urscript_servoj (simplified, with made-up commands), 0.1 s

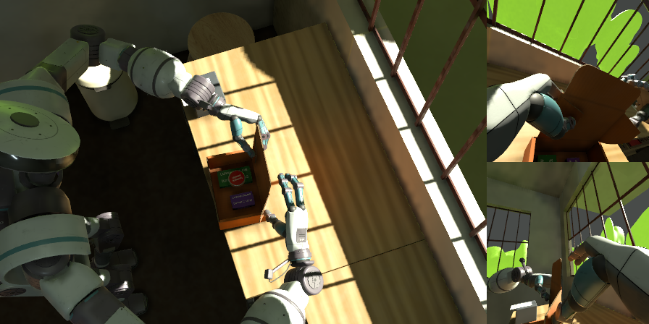R joints 102 60 -101 95 23 54 83, 666 -136 1010, -19 92 -35, 49 40 77, 117, tips 19 -11 152, 30 126 154, 6 126 154. L joints 53 51 -41 121 51 -34 75, 658 50 939, 3 -86 -51, -100 -2 -2, 3, tips 25 -48 151, 30 -71 154, 6 -71 153. Torso joints 443. Base. Camera 462 -679 2644, 8 38 -92, 96 -28 -3
right: servoj([1.7736, 1.0454, -1.7626, 1.6620, 0.4086, 0.9415, 1.4564])
right: rq_move(5)
right: set_thumb([0.019, -0.011, 0.152])
right: set_index([0.030, 0.126, 0.154])
right: set_middle([0.006, 0.126, 0.154])
left: servoj([0.9178, 0.8838, -0.7114, 2.1172, 0.8882, -0.5984, 1.3100])
left: rq_move(248)
left: set_thumb([0.025, -0.048, 0.151])
left: set_index([0.030, -0.071, 0.154])
left: set_middle([0.006, -0.071, 0.153])
set_torso([0.443])
set_base([0.000, 0.000, 0.0000])

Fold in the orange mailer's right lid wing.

right: servoj([1.7677, 1.0356, -1.7794, 1.7054, 0.4509, 0.8689, 1.5431])
right: rq_move(15)
right: set_thumb([0.022, -0.007, 0.153])
right: set_index([0.030, 0.124, 0.154])
right: set_middle([0.006, 0.124, 0.154])
left: servoj([0.9151, 0.8778, -0.7162, 2.1103, 0.8814, -0.6046, 1.3115])
left: rq_move(255)
left: set_thumb([0.023, -0.071, 0.142])
left: set_index([0.029, -0.053, 0.146])
left: set_middle([0.006, -0.065, 0.151])
set_base([0.000, 0.000, 0.0002])
